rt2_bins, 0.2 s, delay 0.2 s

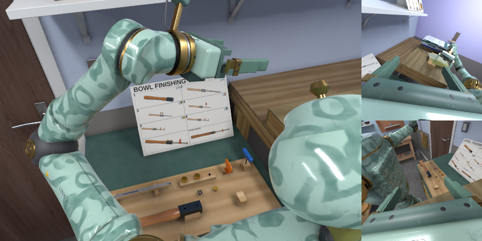R 310 -270 1268, 1 91 -40, 100 1 4, 110. L 360 59 1455, 46 -85 -27, -87 -49 5, 110. Base. Camera -77 180 1664, 77 -2 -64, -5 -100 -3

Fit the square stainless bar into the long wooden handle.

0 128 128 128 128 128 128 0 135 151 104 138 130 124 32 128 128 128
